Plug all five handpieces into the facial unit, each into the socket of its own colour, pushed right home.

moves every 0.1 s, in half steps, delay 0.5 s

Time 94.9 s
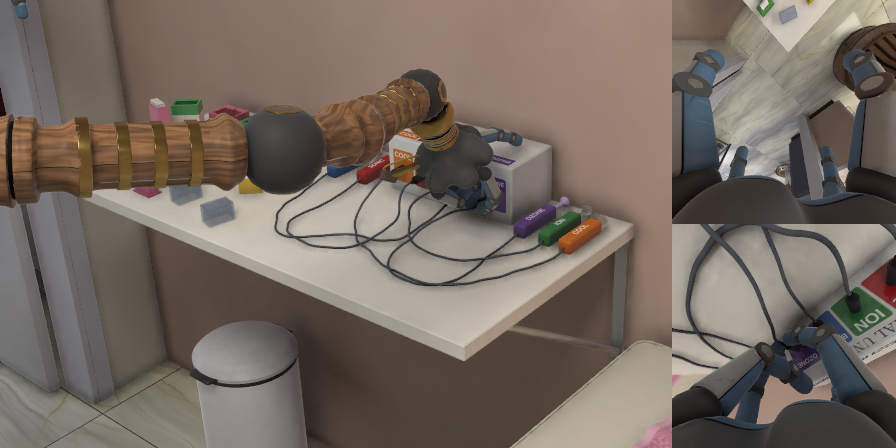C527 R544712683534587536560450563085t500535622i511500673m500639661r490500673e471631566 L322633781500600500572500431195t500610679i610500679m500390679r390500679e236581723

R526492528
R528492530
R522494522i488508492r512507492
Ri488510493
hold
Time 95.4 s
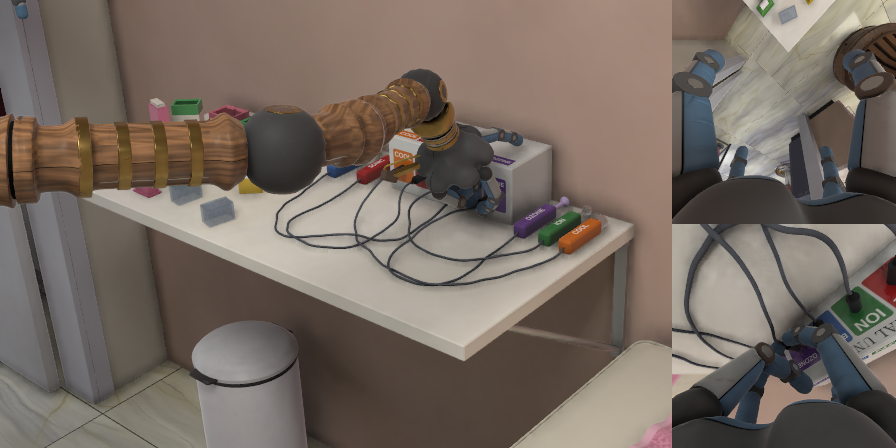C527 R545711684534587536560450563085t500534622i511496673m500639661r490496673e470631570 L322633781500600500572500431195t500610679i610500679m500390679r390500679e236581723

R509496507
R500498500
R491500493
R487500487
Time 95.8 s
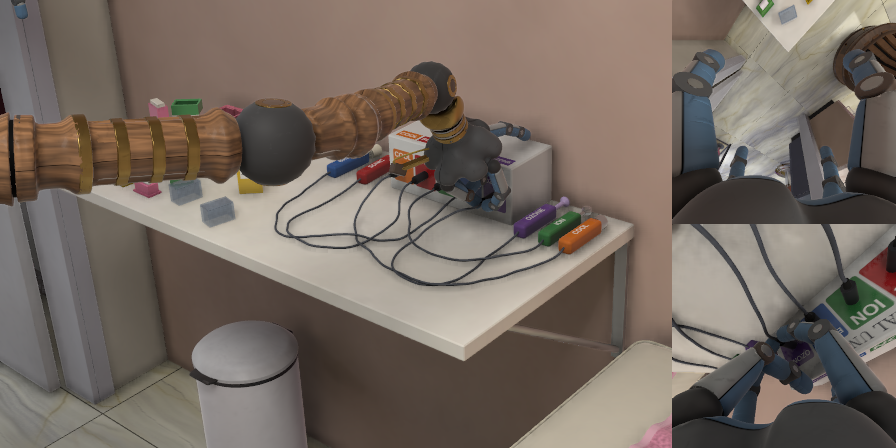C527 R548711687534587535560451563085t500535622i511488672m500639661r490488671e468632576 L322633781500600500572500431195t500610679i610500679m500390679r390500679e237581723

R485500483e507496479
R489498487
Ri488500492r513500491
Ri488498492r513498491
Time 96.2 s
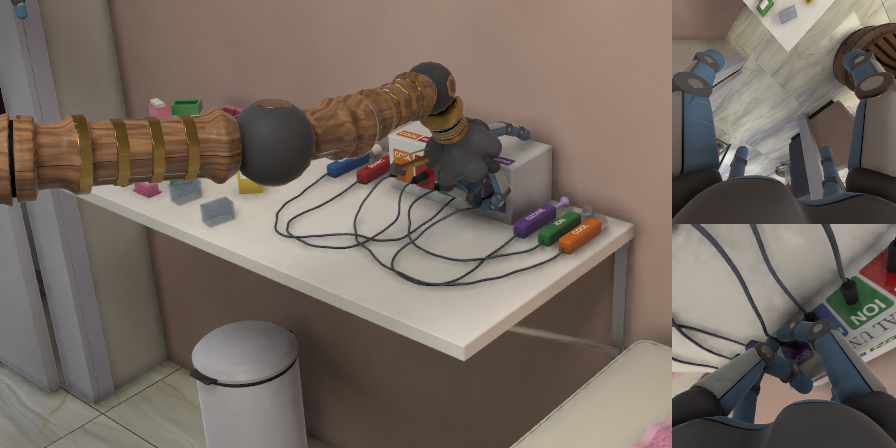C527 R547711687534587535560451563085t500534622i511491672m500639661r489491672e469632573 L322633781500600500572500431195t500610679i610500679m500390679r390500679e237581723

hold
R496494498
R504492506
R515490515
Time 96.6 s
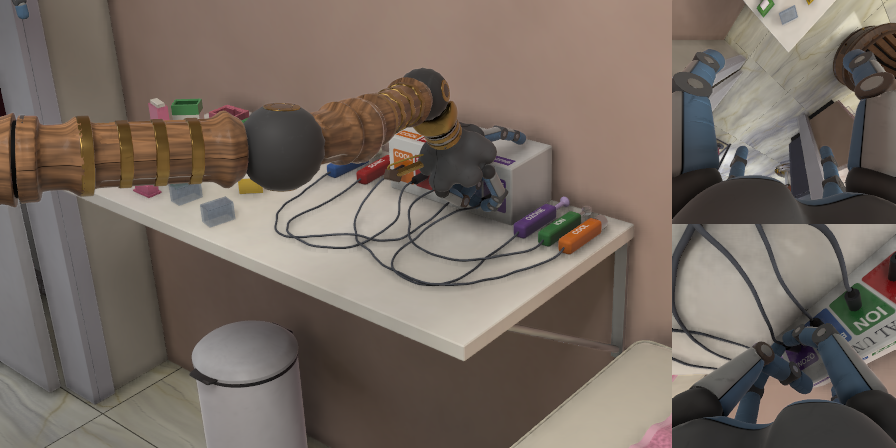C527 R545712685535587536559450563085t500534622i510500673m500639661r489501673e470631569 L322633781500600500572500431195t500610679i610500679m500390679r390500679e236581723

R520490523
R524492524
R519494519
hold
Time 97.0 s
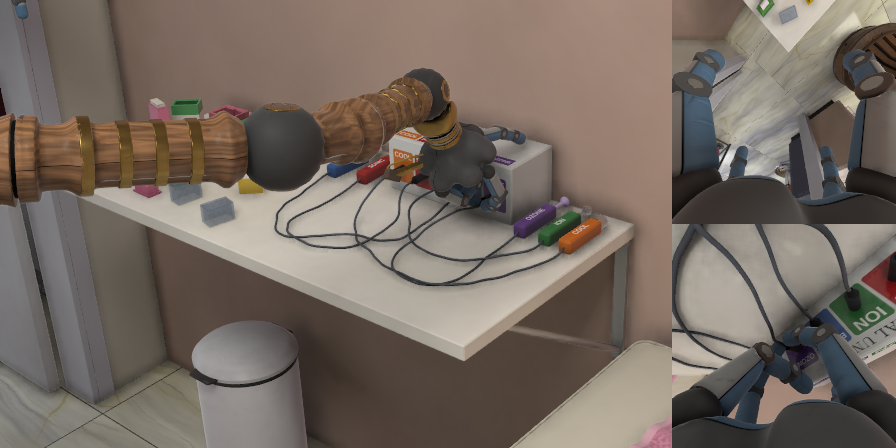C527 R546712685535587536560450563085t500535622i510499673m500639661r489499673e470631570 L322633781500600500572500431195t500610679i610500679m500390679r390500679e236581723

hold
hold
R502500500
R491502489
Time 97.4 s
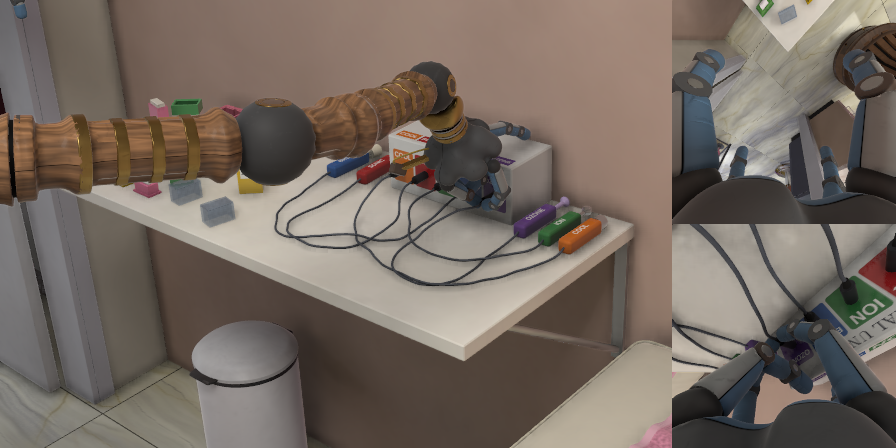C527 R548711688534587535560451563085t500534622i511486671m500639661r490486671e467632577 L322633781500600500572500431195t500610679i610500679m500390679r390500679e237581723

R485502483
R481502481e508498471
R485498485i487503492r513503491e505496488
Ri487498492r514498491
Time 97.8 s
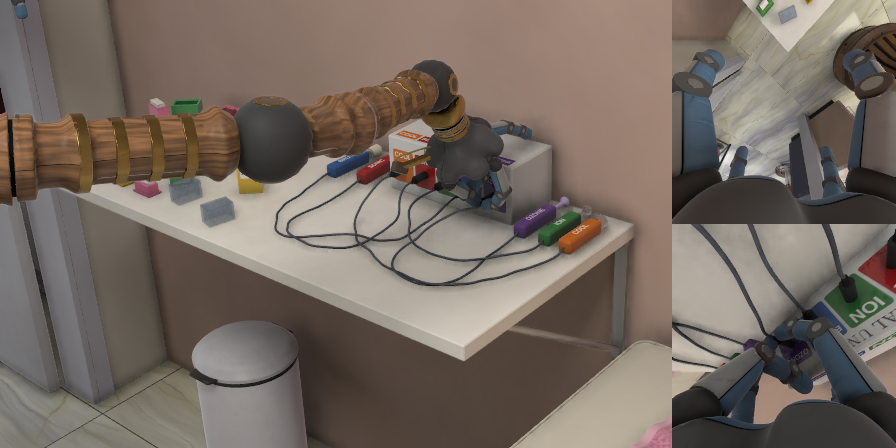C527 R548711688534587535560451563085t500535622i511485671m500639661r489485671e468632576 L322633781500600500572500431195t500610679i610500679m500390679r390500679e237581723

R494496494
hold
Ri507500500r493500500
hold
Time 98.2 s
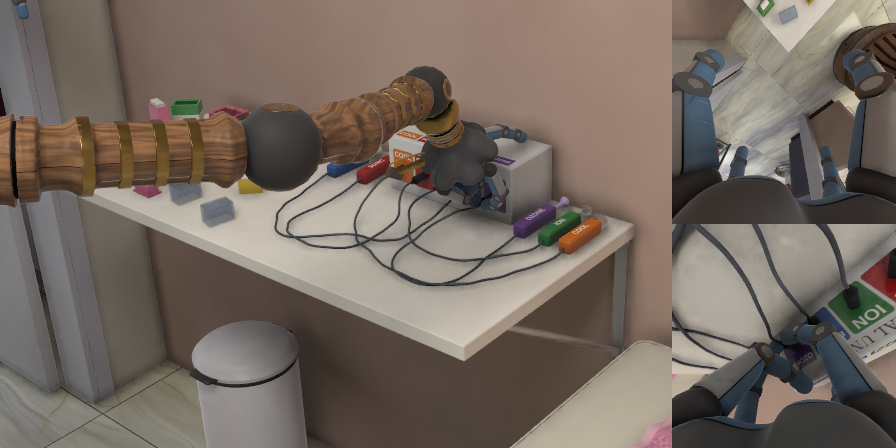C527 R546712686535587536560450563085t500534622i510499672m500639661r489499672e470631569 L322633781500600500572500431195t500610679i610500679m500390679r390500679e236581723

Ri507501500r493500500
Ri508501501r492500501
Ri508501504r493501504
Ri504501504r498501503
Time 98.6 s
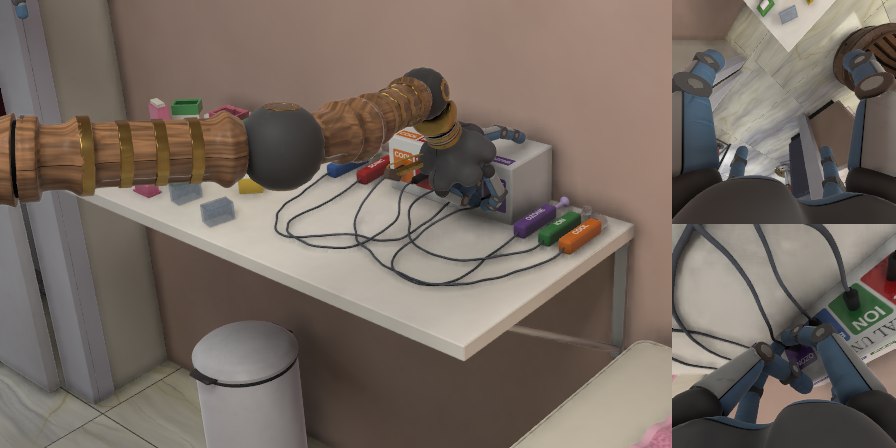C527 R545712685535586536559450563085t500535622i510498673m500639661r488499673e470631569 L322633781500600500572500431195t500610679i610500679m500390679r390500679e236581723

Ri499501502r502501501
Ri499501502r503501502
Ri500500502r501500502
Ri502500502r499500502
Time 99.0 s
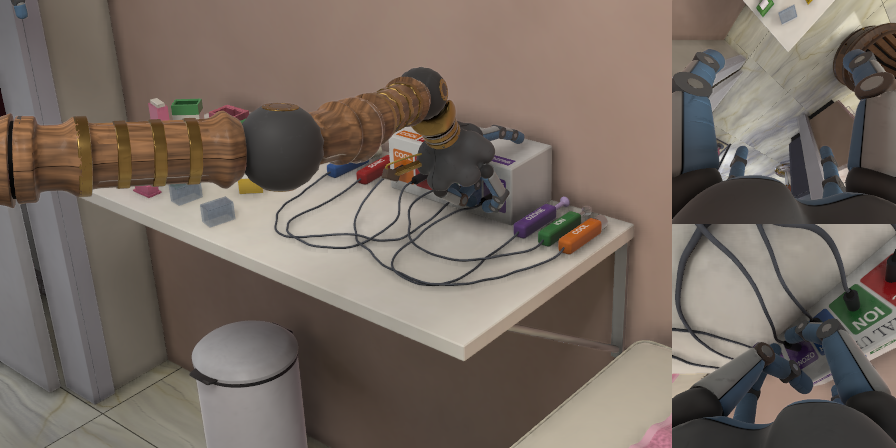C527 R545711684535587536560450563085t500534622i519499673m500639661r480499673e470631569 L322633781500600500572500431195t500610679i610500679m500390679r390500679e236581723

Rr499500501
Ri500500501r499500501
Rr499500501
R496496496
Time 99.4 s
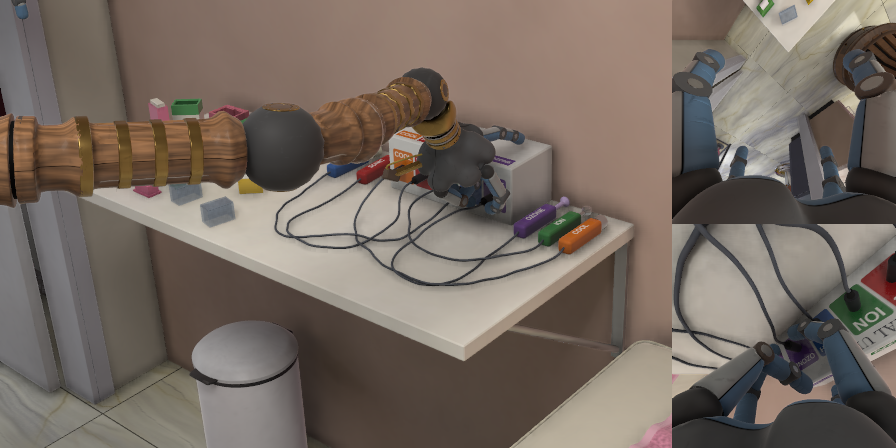C527 R545712685535587536560450563085t500534622i521500677m500639661r479500676e470631569 L322633781500600500572500431195t500610679i610500679m500390679r390500679e236581723

R489480487
R480460475
R469442462
R461432455e514458441
R458430449e511454437
R458432447e508454439
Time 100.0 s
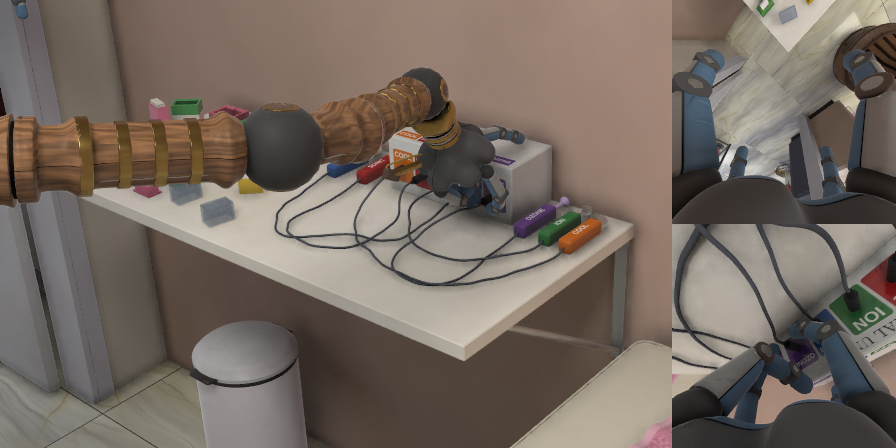C527 R544711684535587536560450563085t500535622i522500679m500639661r478500678e471630567 L322633781500600500572500431195t500610679i610500679m500390679r390500679e236581723

R458436447
R458438451
R465452458
R476462468
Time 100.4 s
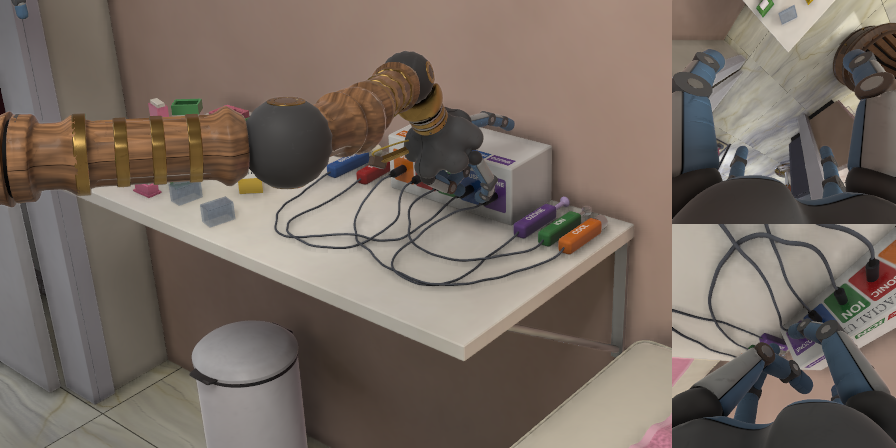C527 R537699676535586536559449562085t500534622i522500679m500639661r478500679e474621552 L322633781500600500572500431195t500610679i610500679m500390679r390500679e236581723

R487480483e500488494
R496494494e498494502
hold
hold
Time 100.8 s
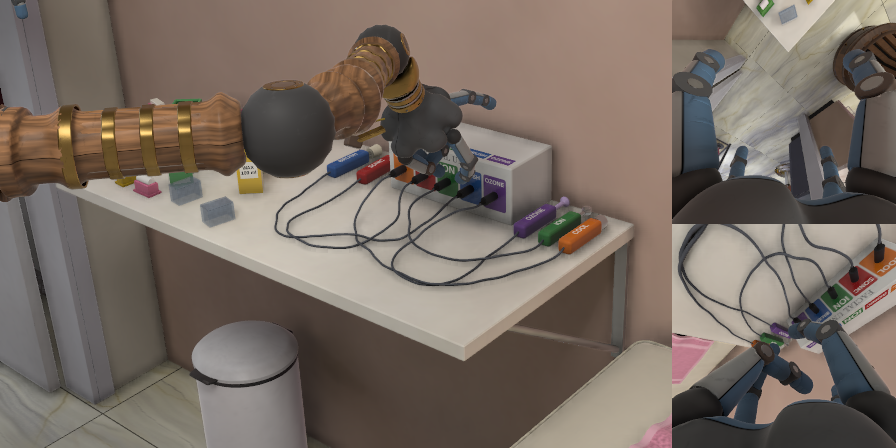C527 R528685666535586536559449563085t500534622i522500679m500639661r478500679e475613538 L322633781500600500572500431195t500610679i610500679m500390679r390500679e236581723

hold
hold
hold
hold
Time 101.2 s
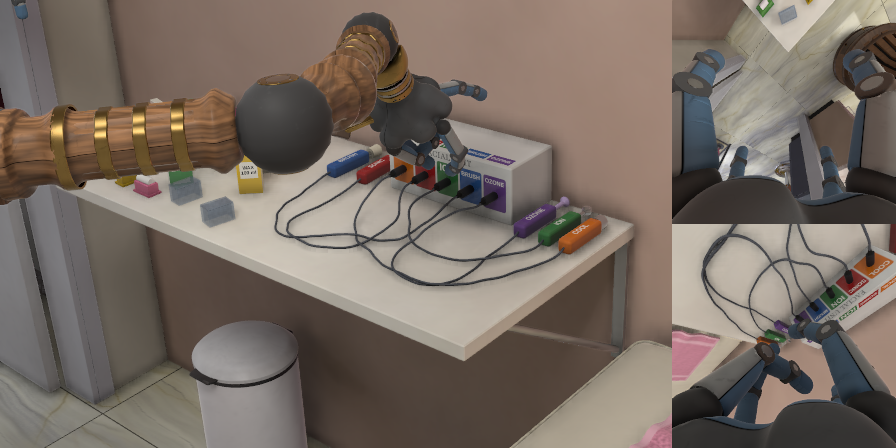C527 R526682663535586536560450563085t500535622i522500679m500639661r478500679e475611536 L322634781500600500572500431195t500610679i610500679m500390679r390500679e237582723

hold
hold
hold
hold
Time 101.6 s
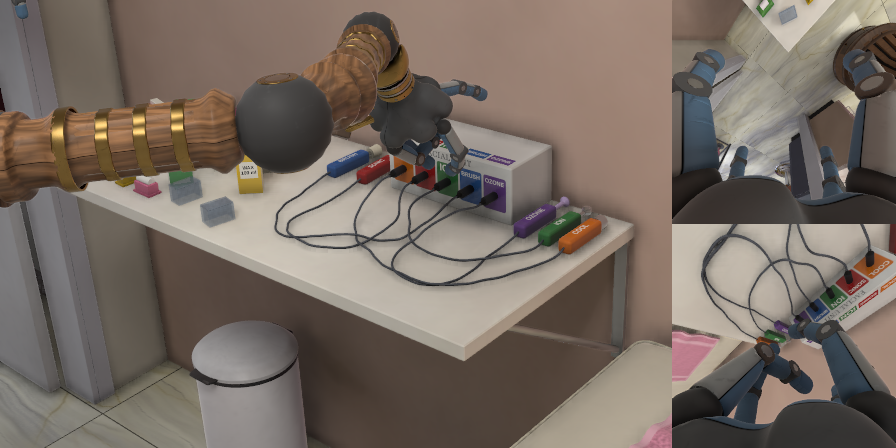C527 R526682663535587536560450563085t500534622i522500679m500639661r478500679e475610536 L322633781500600500572500431195t500610679i610500679m500390679r390500679e237582723

hold
hold
hold
hold
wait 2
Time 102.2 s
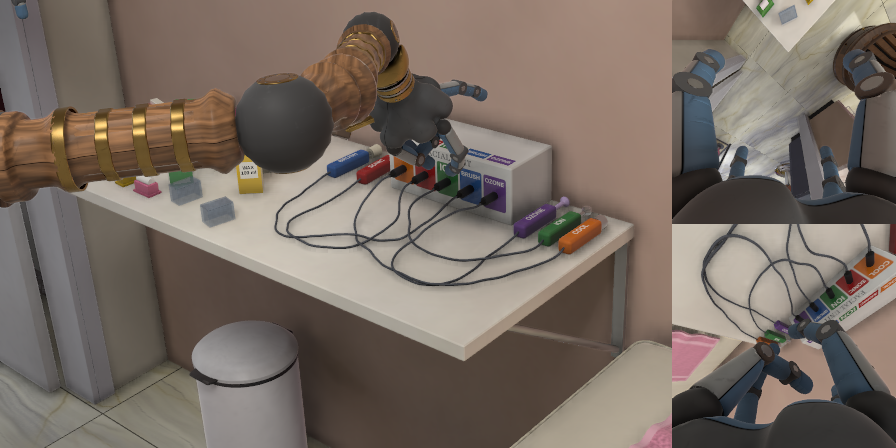C527 R526682663535587536560450563085t500534622i522500679m500639661r478500679e475610536 L322633781500600500572500431195t500610679i610500679m500390679r390500679e237582723

hold
hold
hold
hold
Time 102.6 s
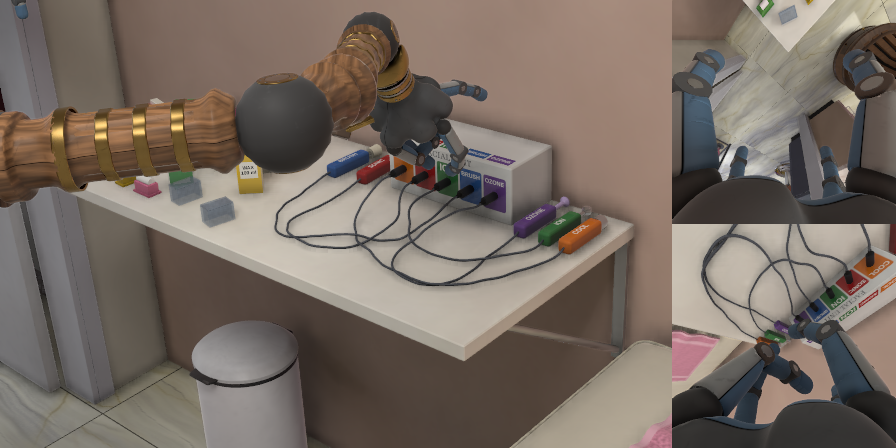C527 R526682663535587536560450563085t500535622i522500679m500639661r478500679e475610536 L322633781500600500572500431195t500610679i610500679m500390679r390500679e237582723

done
